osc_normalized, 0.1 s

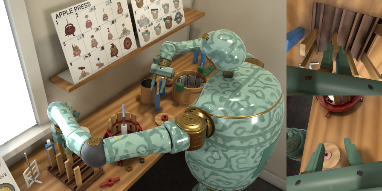R 442 -86 184, -17 64 -75, 96 27 1, 41. L 518 424 118, 0 0 -100, -100 0 0, 9. Base. Camera -287 916 1057, 51 -63 -59, -77 -63 1

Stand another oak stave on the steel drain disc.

[0.000, 0.000, 0.000, 0.000, 0.000, 0.000, 0.26, -0.006, 0.002, 0.083, 0.000, 0.000, 0.000, 1.00, 0.000, 0.000, 0.000]
